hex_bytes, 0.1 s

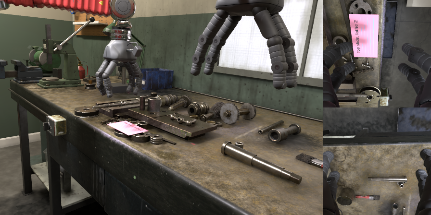R 125 35 408, 0 100 0, -67 0 74, 126, tips 18 -74 147, 18 74 147, -18 74 147, -18 -74 147. L -118 141 760, 0 100 0, -74 0 -67, 74, tips 18 45 147, 18 -45 147, -18 -45 147, -18 45 146. Camera 287, 1 24 97, 100 -6 0

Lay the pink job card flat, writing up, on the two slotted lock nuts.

done
